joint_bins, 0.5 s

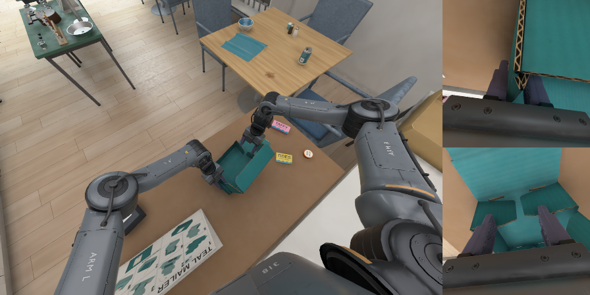R joints 73 52 -98 86 -65 9 12, 459 -299 80, -13 27 -95, -94 -35 3, 66. L joints 75 -5 -120 64 -53 33 7, 348 -90 37, -52 -23 -82, 39 -92 2, 27. Torso joints 476. Base. Camera 216 -27 807, 38 -18 -91, -42 -91 0

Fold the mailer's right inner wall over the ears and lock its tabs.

128 128 128 128 128 128 128 182 128 127 127 127 128 129 127 47 128 128 128 128
